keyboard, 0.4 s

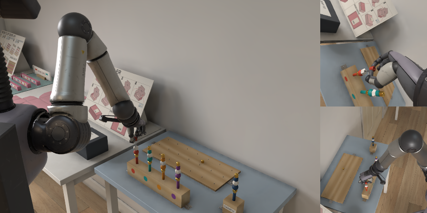R -97 617 1055, 0 100 1, 38 -1 92, 4, tips 14 26 90, 15 48 92, 6 37 60, -8 34 52. Base. Camera 764, -1 41 91, 100 1 0

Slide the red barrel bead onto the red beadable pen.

> d1 f15 s1 x3
